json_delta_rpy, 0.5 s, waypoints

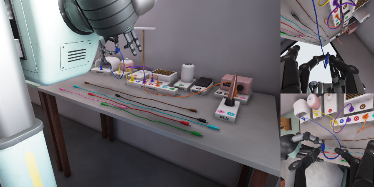R 469 54 1065, 30 43 -85, 5 -90 -44, 40, tips 0 -30 145, 23 102 129, 0 28 147, -23 103 129. L 482 106 1024, 1 -87 -49, 77 -31 56, 6, tips 0 13 145, 23 -79 145, 0 -11 146, -23 -89 140. Base. Camera -255 -529 1180, 77 50 -39, 54 -84 -1

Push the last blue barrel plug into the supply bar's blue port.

{"right": {"position": {"x": -0.3, "y": 0.2, "z": -0.1}, "rotation": {"roll": 0.1, "pitch": -0.1, "yaw": 0.0}, "thumb": {"thumb_x": 0.0, "thumb_y": -0.8, "thumb_z": -0.1}, "index": {"index_x": 0.0, "index_y": 0.0, "index_z": 0.1}, "middle": {"middle_x": 0.0, "middle_y": 0.1, "middle_z": -0.1}, "ring": {"ring_x": 0.0, "ring_y": 0.1, "ring_z": -0.3}}, "left": {"position": {"x": 0.9, "y": -11.1, "z": -1.1}, "rotation": {"roll": -0.7, "pitch": -0.1, "yaw": 0.1}, "grip": 0.00, "thumb": {"thumb_x": 0.0, "thumb_y": -8.7, "thumb_z": -3.2}, "index": {"index_x": 0.0, "index_y": 0.3, "index_z": 0.1}, "middle": {"middle_x": 0.0, "middle_y": 12.2, "middle_z": -4.9}, "ring": {"ring_x": 0.0, "ring_y": -0.2, "ring_z": 0.2}}, "base": {"forward": -0.2, "left": 0.2, "turn_left": 0.0}}
